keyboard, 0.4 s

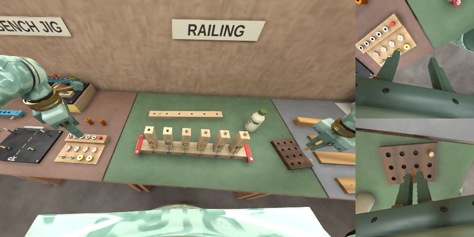R 573 483 234, 1 100 0, 27 0 -96, 9. L -359 363 245, -1 100 -1, 64 -1 -76, 53. Base. Head -1 52. Camera 1419, 0 78 62, 100 0 0

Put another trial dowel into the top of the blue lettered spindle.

R> a67 r65 w5 x9
